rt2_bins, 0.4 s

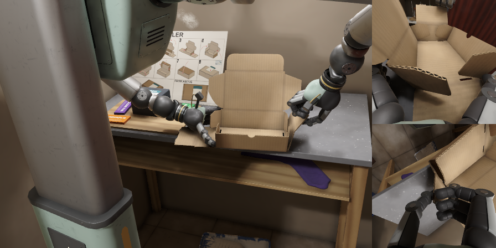R 444 -341 106, 22 42 -88, 11 89 45, 0, tips 0 2 144, 23 11 109, 0 11 108, -23 11 108. L 432 -91 34, 15 -95 -27, -99 -15 -1, 126, tips 0 101 125, 23 -98 132, 0 -98 132, -23 -97 132. Base. Camera -510 -555 594, 75 49 -45, 51 -86 -9

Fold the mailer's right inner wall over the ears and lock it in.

0 128 128 128 128 128 128 254 128 127 129 128 128 128 128 128 128 128 128 128 126 127 128 129 129 135 0 128 127 131 128 128 128 128 128 128 128 128 128 128 128 128
